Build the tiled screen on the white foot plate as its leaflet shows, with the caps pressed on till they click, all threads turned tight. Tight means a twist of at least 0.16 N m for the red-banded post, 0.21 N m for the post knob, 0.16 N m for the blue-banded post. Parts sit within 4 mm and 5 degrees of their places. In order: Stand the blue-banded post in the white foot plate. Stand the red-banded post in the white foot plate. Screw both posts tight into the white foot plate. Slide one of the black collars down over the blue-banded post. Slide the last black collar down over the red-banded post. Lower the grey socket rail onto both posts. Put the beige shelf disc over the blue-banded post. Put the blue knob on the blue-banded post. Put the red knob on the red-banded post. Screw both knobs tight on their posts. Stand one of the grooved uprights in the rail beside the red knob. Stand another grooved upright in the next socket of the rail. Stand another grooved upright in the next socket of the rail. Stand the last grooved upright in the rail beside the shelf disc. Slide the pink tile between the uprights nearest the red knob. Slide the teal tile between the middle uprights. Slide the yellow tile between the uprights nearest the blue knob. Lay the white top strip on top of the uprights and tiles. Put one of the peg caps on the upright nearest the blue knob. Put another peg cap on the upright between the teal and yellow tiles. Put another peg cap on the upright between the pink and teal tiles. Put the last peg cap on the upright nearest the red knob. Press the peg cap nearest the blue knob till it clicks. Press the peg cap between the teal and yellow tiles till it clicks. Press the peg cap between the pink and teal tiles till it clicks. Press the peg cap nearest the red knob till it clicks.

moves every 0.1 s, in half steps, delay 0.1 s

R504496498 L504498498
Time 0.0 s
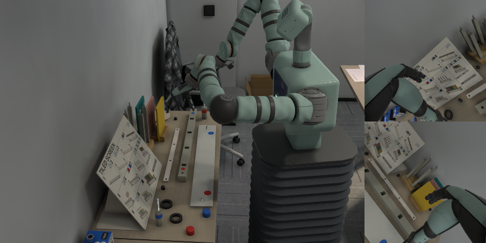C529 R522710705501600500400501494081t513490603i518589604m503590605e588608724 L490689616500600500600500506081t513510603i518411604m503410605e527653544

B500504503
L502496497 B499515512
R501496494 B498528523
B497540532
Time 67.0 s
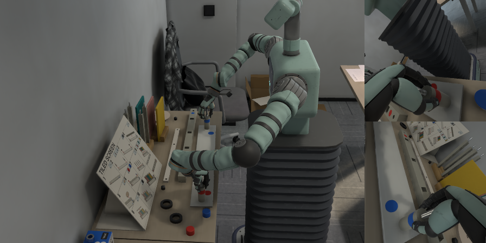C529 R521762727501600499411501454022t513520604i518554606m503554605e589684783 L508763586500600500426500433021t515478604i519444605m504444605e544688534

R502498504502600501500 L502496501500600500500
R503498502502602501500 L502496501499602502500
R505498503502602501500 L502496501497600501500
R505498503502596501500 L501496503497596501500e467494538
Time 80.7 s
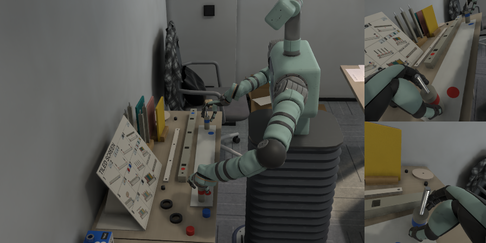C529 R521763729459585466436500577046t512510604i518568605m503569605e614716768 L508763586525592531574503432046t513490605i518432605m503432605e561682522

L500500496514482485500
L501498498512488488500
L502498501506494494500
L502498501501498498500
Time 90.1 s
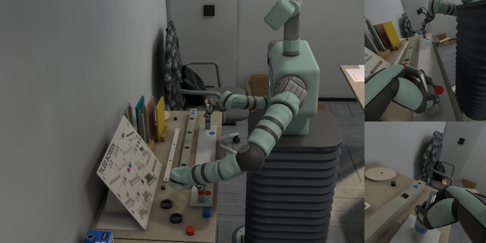C529 R520763729447585502501499600000t527542596i517548604m505553605e612742728 L509764586551585512522501403015t519475604i525452603m503444604e547693533

Li493516492m502515494
Rt497512494i500486493m496487494 Lt496474488i494513494m502512496
Rt499504498i500495498m498496498 Lt498491497i499504498m501504499
Rt500499500i501501500m501501500 Lt502501500i503500500m499500500
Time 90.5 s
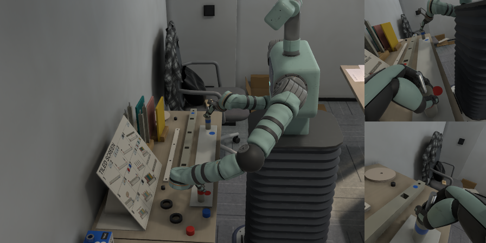C529 R521763729447585502501498600000t526542597i516547604m507551606e612742728 L509764586551585512521501402015t516475604i519450604m503443605e547693533

Rt500499500i501501500m502501500 Lt502501500i503499500m499499499
Rt500498500i500501500m501501500 Lt501501500i502499500m499499499
Rt499498500i500501499m501501499 Lt500502500i501498500m500499500
Rt495489504i500506500m500504499 Lt498506500i500493500m500495500
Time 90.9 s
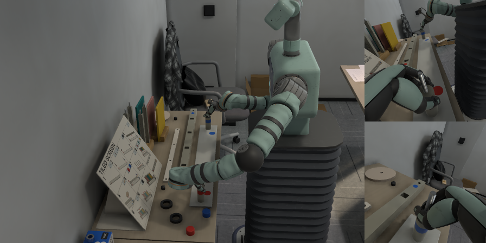C529 R521763729447585501501499600000t527540597i516551604m508555606e613742728 L508764586551585512521501402020t519477604i524448604m502441604e547693533

Rt492475507i500514500m499509499 Lt495513500i498486501m501489501
Rt489464507i501520501m499512500 Lt495512500i495483501m501489501
Rt486462504i501514501m497509500 Lt496507500i497490500m501494500
Rt485478500i501506500 Li496496500m501500500
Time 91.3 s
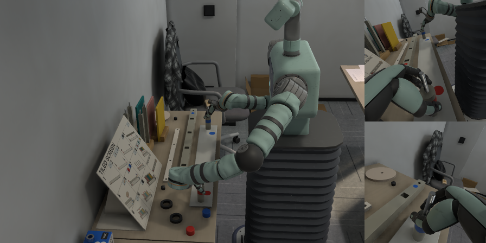C529 R521762728447585501501500600030t523521603i517562605m507565606e613742728 L508764586551585512521500402042t515488604i522435605m503432605e547693534

Rt494499500
Rt500508501m499500500 Lm500501500
Ri500500501m499500500 Li499501500
Rt501505500
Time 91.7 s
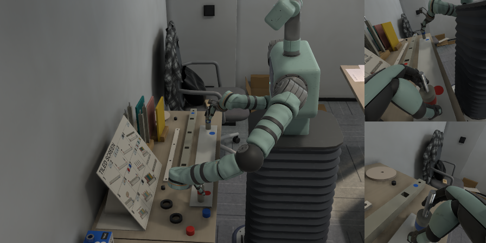C529 R521763728447585500500500600051t511505604i518568605m504569606e613742728 L508764586552585512522500402047t513490604i518431605m504432605e547693533

hold
R503496502t500501500 L500494500
R511482502 L493482500
R521466501 L485466498
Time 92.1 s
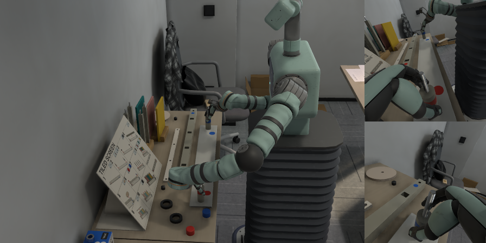C529 R521762728447585500500500600046t513510604i518569606m504569606e613742728 L508763586552585512522500402046t513490604i518432605m503431605e547692533

R525456501 L479454496
R525450501e510500487 L479448496
R521440501e501502484 L483440497
R516436501e490506475 L488432500
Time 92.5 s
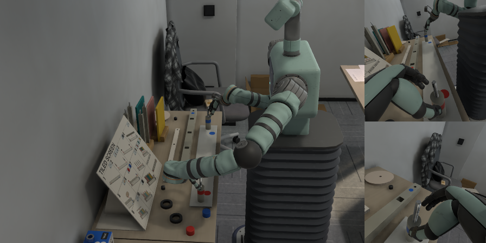C529 R526754728447585500500500600046t513510604i518569606m504569606e616742725 L503755585551585512522500402046t513490604i518432605m503431605e545688533

R511444502e485506474 L493442500
R506458501e485506479 L496458500
R504478500 L498476499
L502490501
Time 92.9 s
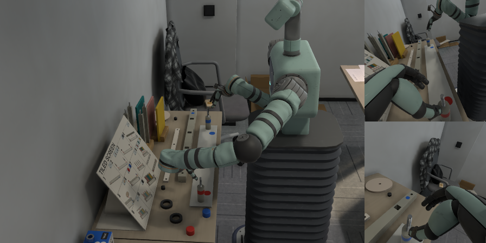C529 R528742728447585500500500600046t513510604i518569606m504569606e614743720 L501743584551585512522500402046t513490604i518432605m503431605e544682532

hold
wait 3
Ri500501500m500499499
Rt500495501i499506501m500491496
Rt500488501i497513500m500475482
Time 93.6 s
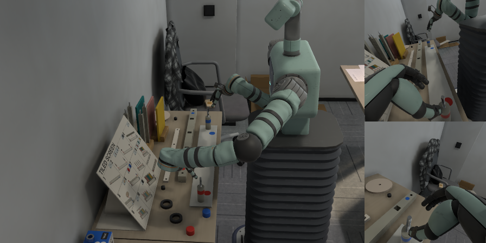C529 R528741728447585500500500600046t513510604i518569606m504569605e613744720 L501742584552585512522500402046t513490604i518432605m503431605e544681532

Rt500483499i496517498m501471467
Rt500485498i496514497m502479464
Rm501492479
Rm500498492
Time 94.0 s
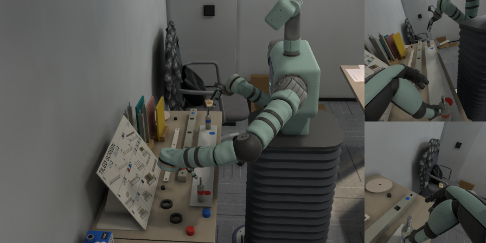C529 R528741728447585500500500600053t512496605i515584605m504540580e613744720 L501742584552585512522500402046t513490604i518432605m503431605e544681532

Rm500500495
hold
R495492492500496500500t500505501i500490502
R482484475499486502500t500510501
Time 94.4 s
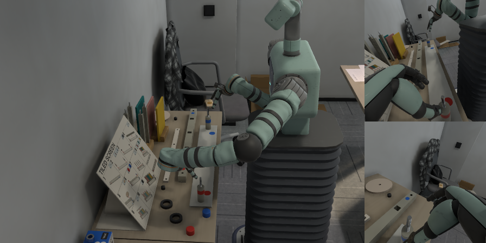C529 R528741728447585500500500600060t512490603i513589604m505537563e613744720 L501742584552585512522500402046t513490604i518432605m503431605e544681532

R469478455499476502500t500508501i500492501
R460474440499470502500t500505500e451504496
R453472431499466502500t500508501i500491501e444502496
R452472428499462502500t500501500i500499500e442498495
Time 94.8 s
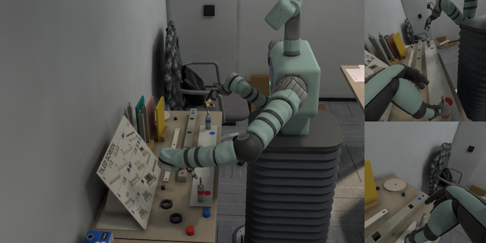C529 R522737718447584491484500599046t513499605i513579605m505537562e606744718 L501742584552585512522500402046t513490604i518432605m503431605e544681532

R451476427497462501500i500501500e442496499
R451480427497462501500i500504499
R451484427499462502500e441490508
R451488427498462503500e432482533
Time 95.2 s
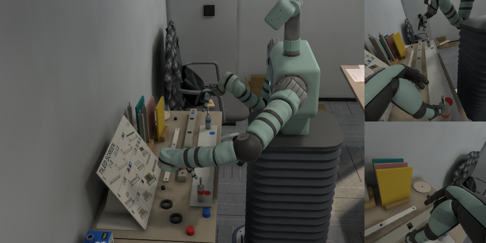C529 R512733703451584478460501592044t513501605i513577606m505537562e592744717 L501742584551585512522500402046t513490604i518432605m503431605e544681531

R450492429496462502500e427476546
R450496429497462501500e430472534
R450498429497462501500e434472520
R451498427497462501500e436470517
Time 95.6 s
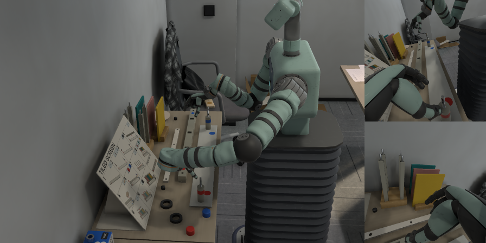C529 R499731684460584463433501574045t513500605i513578605m505537562e577739723 L501742584552585512522500402046t513490604i518432605m503431605e544681531

R449498426497462501500e436466512
R448502428496462502500e438462509
R450508429496462502500e442462507
R450512429497462501500e442460499
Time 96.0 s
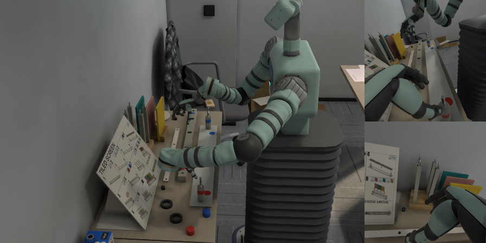C529 R487732667472583452415501552045t513500605i513578605m505537562e563731725 L501742584551585512522500402046t513490604i518432605m503431605e545681531

R448516428497462501500
R448520428496462502500
R448526428496462502500
R450530429498464503500e445450471
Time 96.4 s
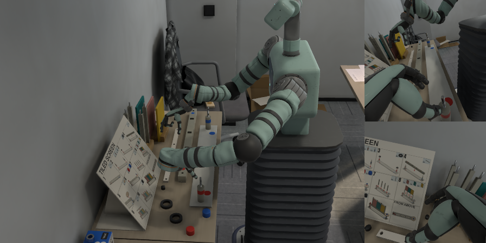C529 R476736650486583446403501526045t513500605i513578605m505537562e550723723 L501742584551585512522500402046t513490604i518432605m503431605e545681531

R458528439498470503500e451450470
R466522456497476501500e464464466
R479512473497484501500e479478473
hold
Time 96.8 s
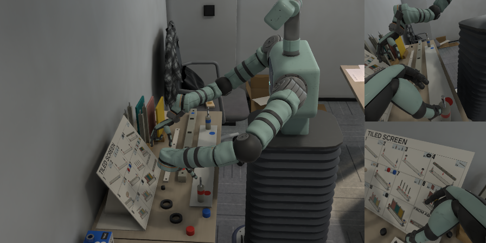C529 R467743635499582443400500502045t513500605i513578605m505537562e540713716 L501742584552585512522500402046t513490604i518432605m503431605e545681531

hold
hold
hold
R502498501
